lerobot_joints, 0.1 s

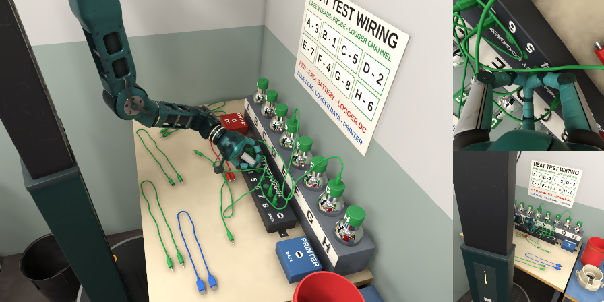R joints -8 -3 65 -82 -73 -20, 434 -131 68, 63 -43 -65, 24 90 -36, 0, tips 0 -10 138, 4 2 135, -9 5 138. Torso joints 836. Base. Camera -55 -745 797, 39 65 -65, 86 -51 1
{"j1.pos": -8.1, "j2.pos": -3.5, "j3.pos": 64.9, "j4.pos": -81.7, "j5.pos": -72.7, "j6.pos": -20.0, "grip.pos": 0, "thumb_x.pos": 0.0, "thumb_y.pos": -9.9, "thumb_z.pos": 137.9, "index_x.pos": 4.2, "index_y.pos": 2.4, "index_z.pos": 134.9, "middle_x.pos": -8.9, "middle_y.pos": 5.1, "middle_z.pos": 138.3, "t1.pos": 836.2, "forward.pos": 0.0, "left.pos": 0.0, "turn_left.pos": 0.0}

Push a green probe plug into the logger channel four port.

{"j1.pos": -8.2, "j2.pos": -3.6, "j3.pos": 65.4, "j4.pos": -81.7, "j5.pos": -72.8, "j6.pos": -20.1, "grip.pos": 9, "thumb_x.pos": 0.0, "thumb_y.pos": 11.1, "thumb_z.pos": 119.9, "index_x.pos": -16.8, "index_y.pos": -9.6, "index_z.pos": 112.9, "middle_x.pos": 16.1, "middle_y.pos": -8.9, "middle_z.pos": 111.3, "t1.pos": 836.6, "forward.pos": 0.0, "left.pos": 0.0, "turn_left.pos": 0.0}
